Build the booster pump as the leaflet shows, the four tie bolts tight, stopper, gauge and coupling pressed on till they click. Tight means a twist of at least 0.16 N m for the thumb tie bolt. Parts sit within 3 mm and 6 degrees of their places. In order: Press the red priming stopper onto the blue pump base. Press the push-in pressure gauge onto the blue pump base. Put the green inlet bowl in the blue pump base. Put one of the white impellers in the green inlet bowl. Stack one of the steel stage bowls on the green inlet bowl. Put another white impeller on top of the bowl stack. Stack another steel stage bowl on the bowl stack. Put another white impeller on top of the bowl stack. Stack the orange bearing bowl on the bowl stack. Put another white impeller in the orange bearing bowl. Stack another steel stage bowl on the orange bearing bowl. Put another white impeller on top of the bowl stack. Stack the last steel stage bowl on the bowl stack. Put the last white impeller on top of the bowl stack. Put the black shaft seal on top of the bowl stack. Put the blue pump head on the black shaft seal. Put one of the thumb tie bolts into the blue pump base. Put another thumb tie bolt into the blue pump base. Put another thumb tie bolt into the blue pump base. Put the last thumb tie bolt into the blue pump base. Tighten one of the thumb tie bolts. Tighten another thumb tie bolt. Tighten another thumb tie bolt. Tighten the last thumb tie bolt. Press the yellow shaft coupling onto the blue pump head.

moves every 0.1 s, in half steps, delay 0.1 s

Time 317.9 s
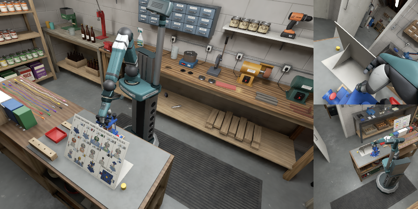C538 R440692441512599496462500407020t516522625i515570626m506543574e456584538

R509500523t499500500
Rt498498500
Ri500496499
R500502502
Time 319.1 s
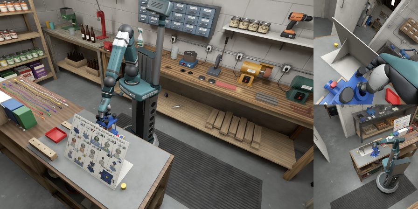C538 R435692451511599494457500410020t515524624i514574626m506543574e456582544

R510504459500496500500i500498499
R528500478498492500500t501501500i500503500
R530500468498492500500t506505500i500505501
R529502482498494500500t507507500
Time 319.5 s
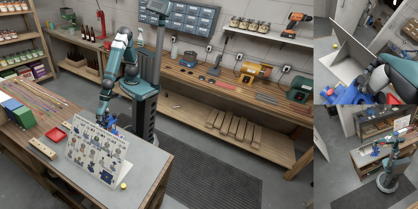C538 R436692443512599495460500409021t510518624i515566624m506543574e456584538

R527502531498496500500t506511499
R512500559498500500500t502507499
R487500542500504500500t499501500
R471504524502508500500t498498500
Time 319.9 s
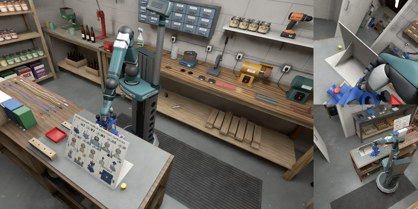C538 R441692447511599495462499407017t517526624i516571626m506543574e457583542

R465506533502510499500i499494499
R466504520500508498500i499491499
R470502470500504500500i500487498
R485504443502500500500i500490498
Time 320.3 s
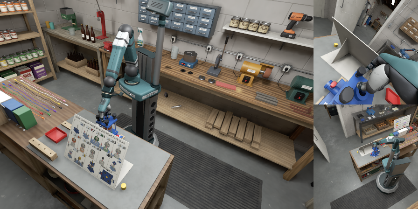C538 R435692451512599494457500410020t516524624i515575626m506543574e456582544

R510506459502494500500i500499500
R526500478500492500500i500502501
R530500468498492500500t503506500
R529502482498494500500t504508500i500501500
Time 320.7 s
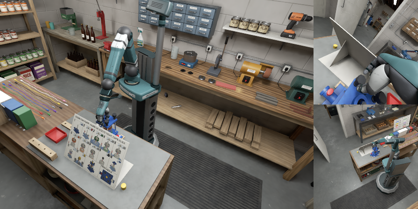C538 R436692443512599496460501409023t512518625i515569625m506543574e455584538

R527502531t504511499
R514500559t502508499
R489500543500504500500t500501500
R469504523500508500500t499498500
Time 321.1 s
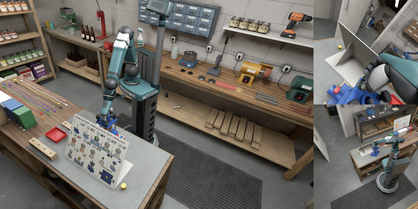C538 R441692447512599495462500407016t516526624i515571625m506543574e457583542

R465506533500510500500
R468504521502508499500i499491499
R470502472i500487499
R483504442502500500500i501489499
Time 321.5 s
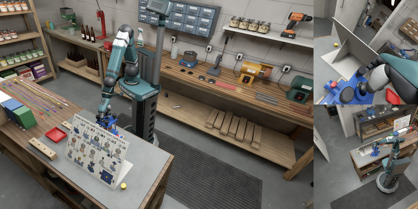C538 R436692451512599494457500410021t515524624i515576626m506543574e456582544

R510506459500494500500i500498500
R528500478498492500500i500502500
R530500468498492500500t505505500i500503500
R529504482498494500500t506507500
